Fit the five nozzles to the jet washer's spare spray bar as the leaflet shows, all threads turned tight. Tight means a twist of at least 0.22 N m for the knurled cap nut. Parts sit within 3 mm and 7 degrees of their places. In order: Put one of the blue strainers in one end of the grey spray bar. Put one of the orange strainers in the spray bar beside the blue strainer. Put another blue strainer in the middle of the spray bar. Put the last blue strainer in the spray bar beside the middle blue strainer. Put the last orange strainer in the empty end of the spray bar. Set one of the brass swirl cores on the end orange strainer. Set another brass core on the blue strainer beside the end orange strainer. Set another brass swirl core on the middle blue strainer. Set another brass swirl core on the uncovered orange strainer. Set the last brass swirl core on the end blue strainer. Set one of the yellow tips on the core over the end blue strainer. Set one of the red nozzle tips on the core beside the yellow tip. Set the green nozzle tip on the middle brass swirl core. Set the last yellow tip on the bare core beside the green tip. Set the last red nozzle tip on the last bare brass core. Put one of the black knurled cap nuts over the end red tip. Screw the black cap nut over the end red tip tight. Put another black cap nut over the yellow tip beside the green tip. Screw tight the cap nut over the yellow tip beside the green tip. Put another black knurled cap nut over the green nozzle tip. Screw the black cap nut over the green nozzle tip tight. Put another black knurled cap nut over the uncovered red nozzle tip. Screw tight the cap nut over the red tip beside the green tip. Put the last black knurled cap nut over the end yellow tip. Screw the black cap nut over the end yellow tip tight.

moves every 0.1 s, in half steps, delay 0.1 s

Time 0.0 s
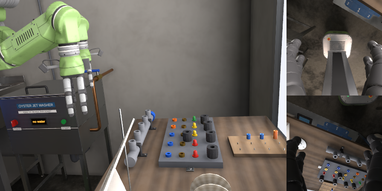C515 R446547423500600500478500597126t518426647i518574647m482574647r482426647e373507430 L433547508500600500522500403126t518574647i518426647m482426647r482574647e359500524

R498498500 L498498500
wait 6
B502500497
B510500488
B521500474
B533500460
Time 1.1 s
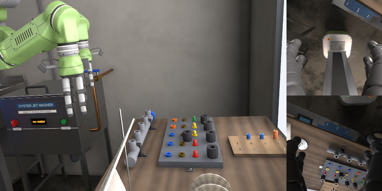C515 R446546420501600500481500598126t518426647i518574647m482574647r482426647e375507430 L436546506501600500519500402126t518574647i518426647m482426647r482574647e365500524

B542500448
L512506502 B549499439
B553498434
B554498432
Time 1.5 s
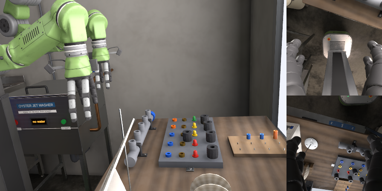C515 R455547409500600500496500600126t518426647i518574647m482574647r482426647e383508429 L458547495500600500504500400126t518574647i518426647m482426647r482574647e385500524

R495500497 B552498434
B547499440
B540499450
B530500461
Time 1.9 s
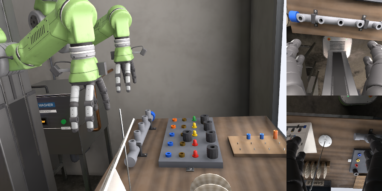C515 R464547391500600500516500599126t518426647i518574647m482574647r482426647e397507424 L484547474500600500484500401126t518574647i518426647m482426647r482574647e421500517

B519500475
B508500489
hold
hold
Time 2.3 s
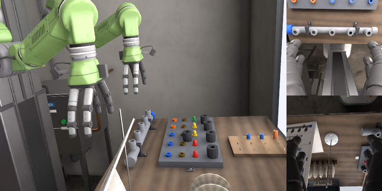C515 R464547386500600500521500598126t518426647i518574647m482574647r482426647e400507423 L488547469500600500479500402126t518574647i518426647m482426647r482574647e427500515

hold
hold
hold
hold
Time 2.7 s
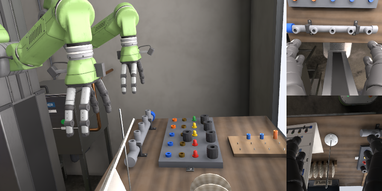C515 R464547387500600500521500598126t518426647i518574647m482574647r482426647e400508423 L488547469500600500479500402126t518574647i518426647m482426647r482574647e428500514

hold
hold
hold
hold
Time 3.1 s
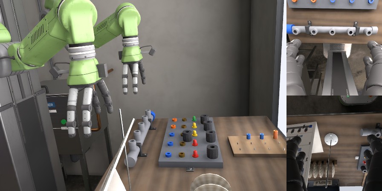C515 R464547387500600500521500598126t518426647i518574647m482574647r482426647e400507423 L488547469500600500479500402126t518574647i518426647m482426647r482574647e428500514

R515494500498500494500 L501502502500480500500
R538486498497500488500e510498494 L503506501500456500500
R564474494496500478500 L504508500500436500500
R588460494494500468500 L504510500500422500500
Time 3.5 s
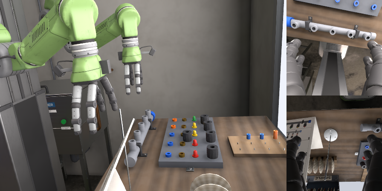C515 R469545386506600499521500598126t518426647i518574647m482574647r482426647e402507422 L488548469500600500500500400126t518574647i518426647m482426647r482574647e428501514

R609442494490500459500 L504512500500416500500
R624424492490500452500 L504514500500416500500
R632400496490500448500 L507514502500416500500
R634382497490500446500 L509516501500416500500
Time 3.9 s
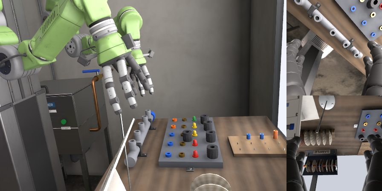C515 R495532384535593493521500598126t518426647i518574647m482574647r482426647e410509418 L490551469500600500558500418126t518574647i518426647m482426647r482574647e429505513

R625366496488500447500 L509516501500416500500
R611358493489500449500 L507514502500416500500
R587354485490500452500 L507514502500416500500
R558358477492500458500 L509514501500416500500
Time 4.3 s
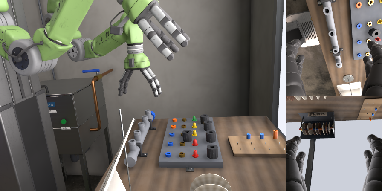C515 R523499382568572485521500598126t518426647i518574647m482574647r482426647e426505413 L492554469499600500597501475126t518574647i518426647m482426647r482574647e431511512

R522378463493500466500 L509512501500416500500
R492406452495500476500 L509512501502416499500
R467438444497500486500 L511512500502416499500
R453462441e494492468 L511512500500416500500e508508493
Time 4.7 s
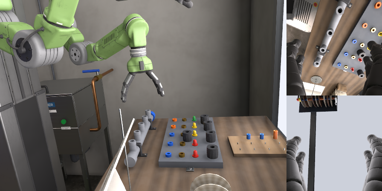C515 R524479372580558483521500598126t518426647i518574647m482574647r482426647e430501407 L495557469499600500593500536126t518574647i518426647m482426647r482574647e434515511

R450480444e497496482 L511510502499416498500e511512496
R454490449 L511508502500416500500
R461494460 L511504502500414500500
R469494469 L510500503500418500500
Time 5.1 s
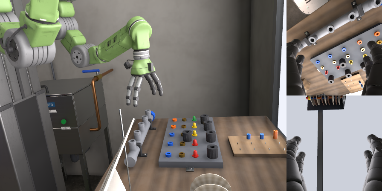C515 R515476361580557483521500598126t518426647i518574647m482574647r482426647e427500402 L497559469499600500554500584126t518574647i518426647m482426647r482574647e436517510

R477498479 L507500502500434500500
R484498487 L503500501500452500500
R491498495 L501500502499474498500
hold
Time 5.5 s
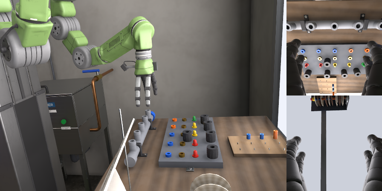C515 R512476357580557483521500598126t518426647i518574647m482574647r482426647e426500400 L499560469499600500521500598126t518574647i518426647m482426647r482574647e437518509

L499498503500500500500
hold
L498500501500500500500
L498500501
hold
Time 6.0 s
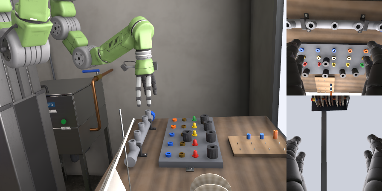C515 R512476357580557483521500598126t518426647i518574647m482574647r482426647e425500400 L499560469500600500520500598126t518574647i518426647m482426647r482574647e437519509

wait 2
R497498503 L497498503
R495498504
L497498503
hold
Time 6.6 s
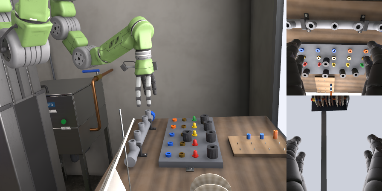C515 R511476357580557483521500598126t518426647i518574647m482574647r482426647e425500400 L499559469500600500520500598126t518574647i518426647m482426647r482574647e437519509

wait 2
L499498503
R499502503
R499510503e503512497
R497518503e503520497 Le505512496
R497524503e501526497 L498498501e507516495
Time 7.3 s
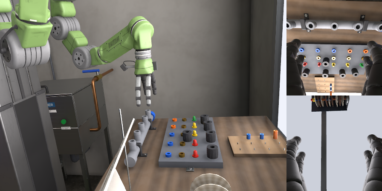C515 R511477357580557483521500598126t518426647i518574647m482574647r482426647e425502400 L499559469500600500520500598126t518574647i518426647m482426647r482574647e437520509

R498528501e501530497 Le509516494
R498532501e501532497 Le507514495
R497536503e496532501 Le505510496
R497528503e497524503 Le505506496
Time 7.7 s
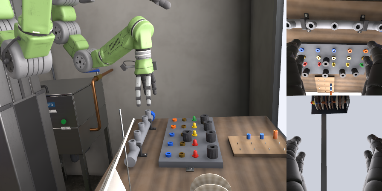C515 R511484357580557483521500598126t518426647i518574647m482574647r482426647e425509401 L499559469500600500520500598126t518574647i518426647m482426647r482574647e438523508

R497514503e500514500 Le503504497
R499506503e501508497 Le503502497
R499502503e507506495
R499504503e505508496
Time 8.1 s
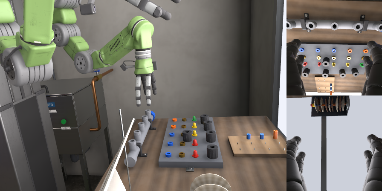C515 R511488357580557483521500598126t518426647i518574647m482574647r482426647e425512400 L499559469500600500520500598126t518574647i518426647m482426647r482574647e438524508

R498504501e503506497
R496502501
L499498503
R497500503
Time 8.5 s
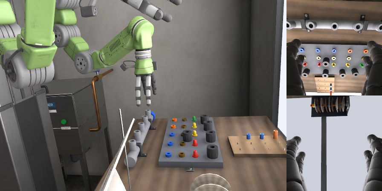C515 R511488357580557483521500598126t518426647i518574647m482574647r482426647e425513400 L499559469500600500520500598126t518574647i518426647m482426647r482574647e438524508

hold
hold
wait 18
L500500494500502500500t500495500i500505500m500505500r500495500
L502502482t500490500i500510500m500510500r500490500
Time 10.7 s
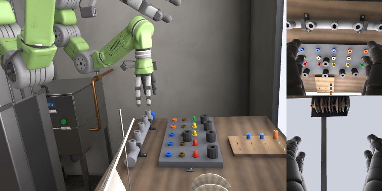C515 R511489357580557483521500598126t518426647i518574647m482574647r482426647e425513400 L499559469500600500520500598126t518574647i518426647m482426647r482574647e438524508

L505502470500504500500t500489500i500512500m500512500r500488500e515496483
L509504462500506500500t500490500i500511500m500511500r500489500e518492480
L509506451500506500500t500493500i500511500m500511500r500489500e522488474
Re500502500 L510508443499506498500t500495500i500511500m500511500r500489500e523484470
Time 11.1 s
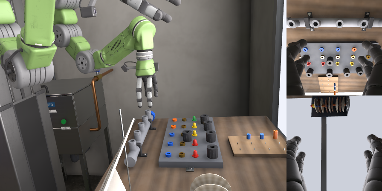C515 R511489357580557483521500598126t518426647i518574647m482574647r482426647e425512401 L500560462500600501523500597103t518560647i518441647m482441647r482559647e442522503

L511508440497506499500t500495500i500511500m500511500r500489500
L513508439497506499500t500494500i500511498m500511498r500489498
L513510439t500492499i500511493m500511493r500489493
L513512439497506499500t500491500i500512488m500512488r500488488
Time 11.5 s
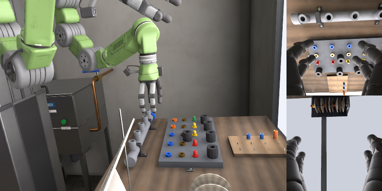C515 R511489357580557483521500598126t518426647i518574647m482574647r482426647e425513401 L503562448500600500527500596081t518553647i518455646m482455646r482545646e448520496

L512514442497506499500t500491497i500512486m500512486r500488486
L510514444499506498500t500491494i500510491m500510491r500490491
L510516449500506500500t500491490i500504495m500504495r500496495
L509518456498506501500t500490488i500503499m500503499r500497499
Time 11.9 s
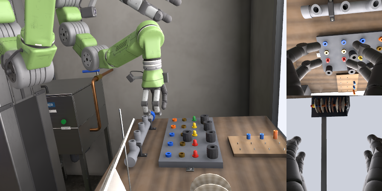C515 R511489357580557483521500598126t518426647i518574647m482574647r482426647e425513401 L506566435500600501531499595054t518540642i518470631m482470631r482530631e453517487

L507520467497506499500t500489491
L503520480497506499500t500493500i500507498m500507498r500493498
L501516491t500505505i500501500m500501500r500499500
L499510498499502498500t500503499
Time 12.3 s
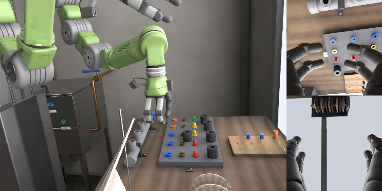C515 R511489357580557483521500598126t518426647i518574647m482574647r482426647e425513401 L507570428499600500535500594039t518529634i518474630m482474630r482526630e455516484

L499504503499502498500t500499495
L499500503t500495495
hold
Li500504499m500504499r500496499
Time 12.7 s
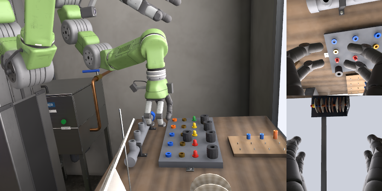C515 R511489357580557483521500598126t518426647i518574647m482574647r482426647e425513401 L507571428500600500536500593040t518529631i518473631m482473631r482527631e454517484

Re502502499 L499500503i500499500m500499500r500501500e503502497
R499508503e502510499 L499508503e502510499
R497522503e500524500 L499522503e501522497
R497538503e497536503 L499538503i500499500m500499500r500501500e502530499
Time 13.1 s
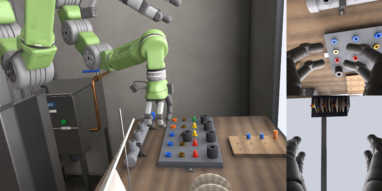C515 R511490357580557483521500598126t518426647i518574647m482574647r482426647e425515401 L508573428500600500536500593040t518528631i518473630m482473630r482527630e454519484

R499540503e499538503 L499540503e502532499
R499536503e500536500 L499536503e502532499
R497530503e502532499 L497530503e502532499
R497528503e502530499 L497528503e502532499
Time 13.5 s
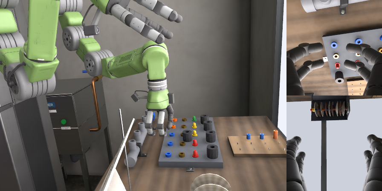C515 R511499357580557483521500598126t518426647i518574647m482574647r482426647e425523401 L508581428500600500536500593040t518528631i518472630m482472630r482528630e454526484

R497528503e502530499 L498530501e502530499
R499530503e502532499 L498530501e502530499
R499530503e502532499 L499530503e502530499
R499528503e502530499 L499528503e502530499
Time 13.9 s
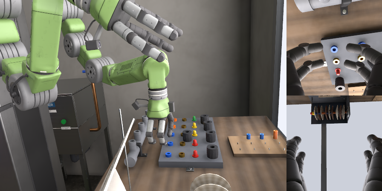C515 R511505357580557483521500598126t518426647i518574647m482574647r482426647e425530401 L507588428500600500536500593040t518528631i518472630m482472630r482528630e454533484

R497516503e505524496 L499518503e502528499
Re507512495 Le503516497
hold
R499496503
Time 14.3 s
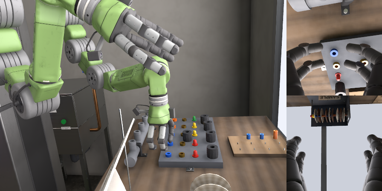C515 R511509357580557483521500598126t518426647i518574647m482574647r482426647e425533400 L508591428500600500536500593040t518528631i518472630m482472630r482528630e454537484

hold
Lt500499500
L499508503t500494500i500505500m500505500r500495500
L497520503
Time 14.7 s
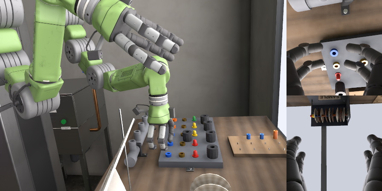C515 R511508357580557483521500598126t518426647i518574647m482574647r482426647e425533400 L507592428500600500536500593037t518526631i518473630m482473630r482527630e454537484

L497530503i500505500m500505500r500495500
L497532503t500498500i500505500m500505500r500495500
L498528501i500505500m500505500r500495500
L498524501t500498500i500505500m500505500r500495500
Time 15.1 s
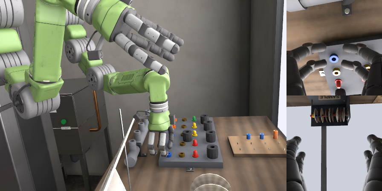C515 R511508357580557483521500598126t518426647i518574647m482574647r482426647e425533400 L507598428500600500536500593026t518522631i518480630m482480630r482520630e454538484

L499516503t500497500i500505500m500505500r500495500
L497510503t500496500i500505500m500505500r500495500
L499504503t500496500i500505500m500505500r500495500
Lt500496500i500505500m500499500r500501500
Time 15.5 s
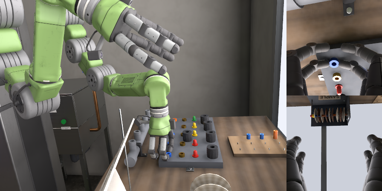C515 R511508357580557483521500598126t518426647i518574647m482574647r482426647e425533400 L507601428500600500536500593017t518518631i518485630m482484631r482516631e454538484

Lt500496500i500505500m500499500r500501500
Lt500496500i500505500
Lt500496500i500505500
Lt500496500i500505500
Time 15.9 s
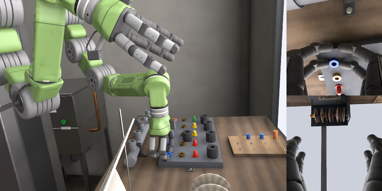C515 R511508357580557483521500598126t518426647i518574647m482574647r482426647e425533400 L507601428500600500536500593005t518512631i518491631m482483630r482517630e454538484

Lt500496500i500505500
Lt500497500i500503500
Lt500497500
Lt500496500
hold
Lt500501499i500502499m500501500r500499500
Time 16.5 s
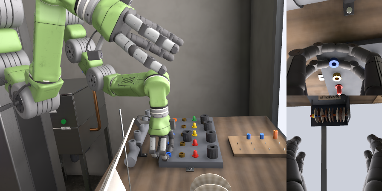C515 R511508357580557483521500598126t518426647i518574647m482574647r482426647e425533400 L507601428500600500536500593000t518507631i518494631m482483630r482517630e454538484

Lt500499498i500505497m500504499r500496499
Lt500497497i500509495m500507497r500493497
Lt500495496i500509494m500508496r500492496
Lt500495497i500508495
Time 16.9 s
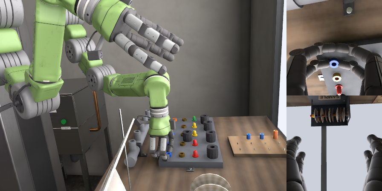C515 R511508357580557483521500598126t518426647i518574647m482574647r482426647e425533400 L507601428500600500536500593000t518508630i518496630m482485630r482515630e454539484

L499496503t500497498i500505497m500505498r500495498
L499492503t500498499i500504498m500504499r500496499
L499484503t500497498i500505497m500505498r500496498
L498476501i500506497r500494498
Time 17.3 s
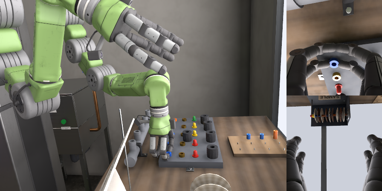C515 R511508357580557483521500598126t518426647i518574647m482574647r482426647e425533400 L507600428500600500536500593000t518508630i518496630m482485630r482515630e454538485

L496466501t500496498i500507496m500507497r500494497
L499458503t500495497i500508495r500493496
L493450503
L483444505
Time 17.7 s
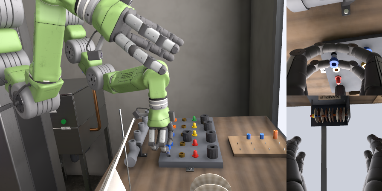C515 R511508357580557483521500598126t518426647i518574647m482574647r482426647e425533400 L507591428500600500536500593000t518508630i518497630m482485630r482515629e454537485

L457446510t500497498i500504497m500504498r500496498
R497498503 L429448515t500500499i500501499m500502500r500499500
L410460518m500502499
L407474519
